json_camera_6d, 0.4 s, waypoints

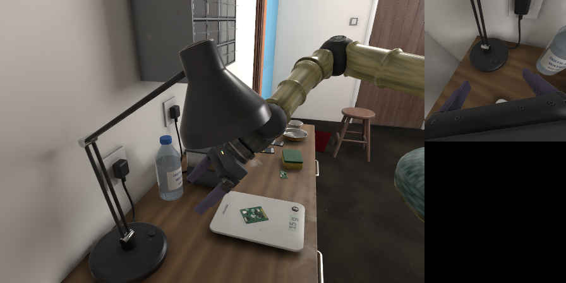R -35 113 588, -70 70 15, -22 -41 89, 110. Camera 471, -2 -91 -42
{"arm": {"position": [-0.035, 0.113, 0.588], "rotation": [-0.683, -0.585, -0.438, -0.218, -0.409, 0.886], "gripper": 0.110}}

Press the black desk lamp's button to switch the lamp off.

{"done": true}
